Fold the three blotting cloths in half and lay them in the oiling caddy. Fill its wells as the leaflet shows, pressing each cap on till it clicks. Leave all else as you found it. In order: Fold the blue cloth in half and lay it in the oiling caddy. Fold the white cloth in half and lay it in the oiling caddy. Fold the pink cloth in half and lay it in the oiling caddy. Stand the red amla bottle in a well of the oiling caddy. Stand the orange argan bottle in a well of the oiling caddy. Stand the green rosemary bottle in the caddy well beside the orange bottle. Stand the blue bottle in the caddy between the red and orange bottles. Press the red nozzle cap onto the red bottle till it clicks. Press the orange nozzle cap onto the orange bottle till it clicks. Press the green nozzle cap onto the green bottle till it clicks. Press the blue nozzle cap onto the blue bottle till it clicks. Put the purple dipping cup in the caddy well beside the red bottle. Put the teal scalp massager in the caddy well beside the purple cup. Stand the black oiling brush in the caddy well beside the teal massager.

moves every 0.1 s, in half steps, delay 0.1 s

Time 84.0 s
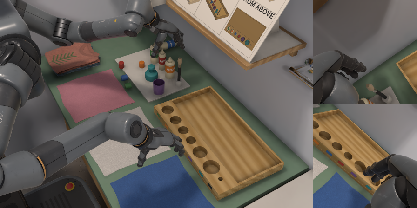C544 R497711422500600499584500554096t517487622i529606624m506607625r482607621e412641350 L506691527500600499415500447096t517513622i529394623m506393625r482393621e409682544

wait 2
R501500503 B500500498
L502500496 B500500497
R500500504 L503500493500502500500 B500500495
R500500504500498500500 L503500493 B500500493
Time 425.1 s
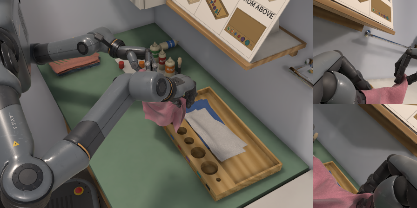C544 R514681448516597518566476571000t515538624i524551625m506550625r487548621e435646351 L488681479536547419407524473000t513456622i524451624m506447626r487452621e365694530

L497470497527496492500e511502494
L495472496526496494500e516500502
L495470496528494494500e521500517
L495472496528496494500
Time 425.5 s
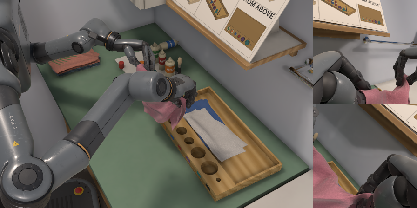C544 R514681448516597518566476571000t515538624i524551625m506550625r487548621e435646351 L488676478541559430409534475000t513456622i524451624m506447626r487452621e368694530

L497476497524498495500
L499480497519498495500
L499486497515498495500
L499490497510498498500
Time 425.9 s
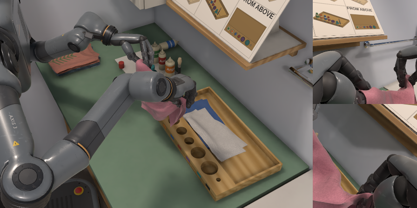C544 R514681448516597518566476571000t515538624i524551625m506550625r487548621e435646351 L487671478546570445412542480000t513456622i524451624m506447626r487452621e373694532

hold
hold
hold
hold
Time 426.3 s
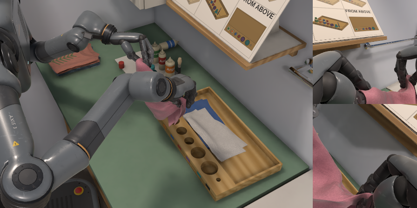C544 R514681448516597518566476571000t515538624i524551625m506550625r487548621e435646351 L487670478547571447412544481000t513456622i524451624m506447626r487452621e374694531

hold
hold
hold
hold
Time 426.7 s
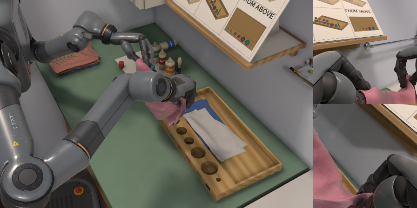C544 R514681448516597518566476571000t515538624i524551625m506550625r487548621e435646351 L487670478547571447412543481000t513456622i524451624m506447626r487452621e374694531

R497506503
R494514504501500503500
R491522507505498504500
R487530510507498505500
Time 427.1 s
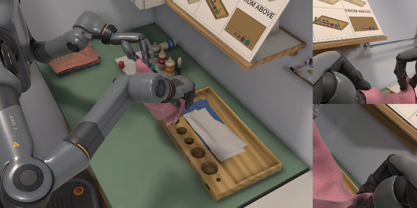C544 R513683448515597519566476571000t515538624i524551625m506550625r487548621e435647351 L487670478547571447412543481000t513456622i524451624m506447626r487452621e374694531

R484538513506498507500
R481542514508498508500
R481540514508498508500
R485532511506498507500
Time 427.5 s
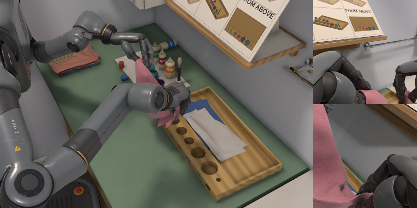C544 R509692451510596524566475571000t515538624i524551625m506550625r487548621e433651352 L487670478547571447412543481000t513456622i524451624m506447626r487452621e374694531

R488524508
R493518506503498503500
hold
hold
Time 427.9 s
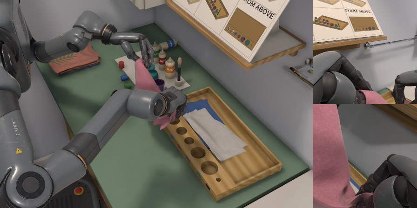C544 R507697453506596527566475571000t515538624i524551625m506550625r487548621e432654353 L487670478547571447412543481000t513456622i524451624m506447626r487452621e374694531

hold
hold
hold
R502500496t507537481i498478489m500489494
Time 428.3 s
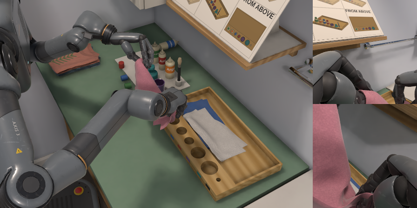C544 R507697453506596527566476571000t515538624i524551625m506550625r487548621e432654353 L487670478547571447412543481000t513456622i524451624m506447626r487452621e374694531

R506498492501502503500t504522490i499491496m500500498r499509501
R508496486503502508500t502494499i501513501m500515500r498523501
R509496482504502510500t501476500i503528500m500525500r497530500
R514496477504504510500t502471500i503528499m500523500r498524499
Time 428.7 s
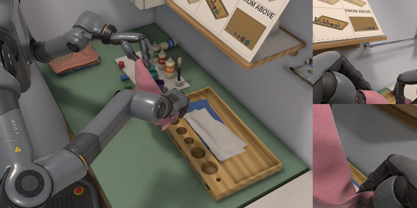C544 R508696451503596529567477570001t516539622i524556625m506558624r486562622e432652352 L487670478547571447412543481000t513456622i524451624m506447626r487452621e374694531

R516496472506504511500t500478501m500516500r499512499
R517498470508504512500t500491500i501507499m500509500r500504499
R517500470509504510500t500499500
R515500469509504510500r500501500
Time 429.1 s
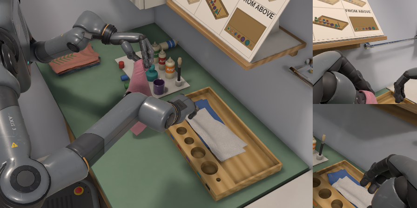C544 R512696445496594534571479567051t517513624i527580624m506579625r485579621e433646350 L487670478547571447412543481000t513456622i524451624m506447626r487452621e374694531

R513502469508504512500
R514502471509502510500
R513504469509502510500
R513502469509504510500
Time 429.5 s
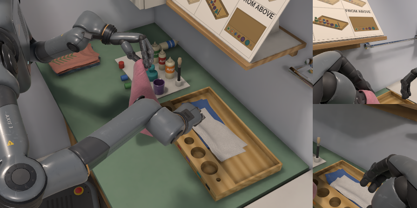C544 R514696439489591541574480564050t517513624i527580624m506580625r484580621e432644349 L487670478547571447412543481000t513456622i524451624m506447626r487452621e374694531

R512504470509504510500
R509504473507504509500
R507504477505502509500
R507504483504502506500
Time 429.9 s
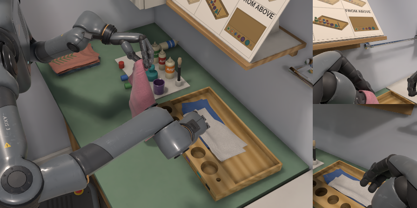C544 R516697433484587547577482561050t517513624i527580624m506580625r484580621e431645349 L487670478547571447412543481000t513456622i524451624m506447626r487452621e374694531

R505502489505502504500
hold
R501500498
R500500500
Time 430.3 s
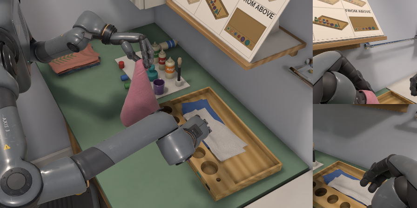C544 R517697431482585549578482560050t517513624i527580624m506580625r484580621e431646349 L487670478547571447412543481000t513456622i524451624m506447626r487452621e374694531

hold
hold
hold
hold
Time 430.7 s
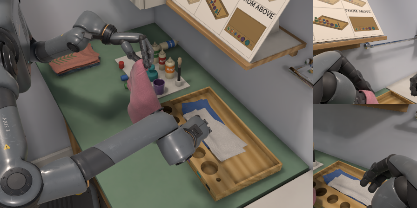C544 R517697431482585549578482560050t517513624i527580624m506580625r484580621e431646349 L487670478547571447412543481000t513456622i524451624m506447626r487452621e374694531

hold
hold
hold
hold
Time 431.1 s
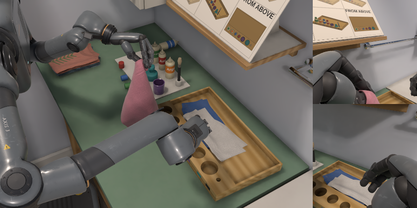C544 R517697431482585549578482560050t517513624i527580624m506580625r484580621e431646349 L487670478547571447412543481000t513456622i524451624m506447626r487452621e374694531

hold
hold
hold
hold
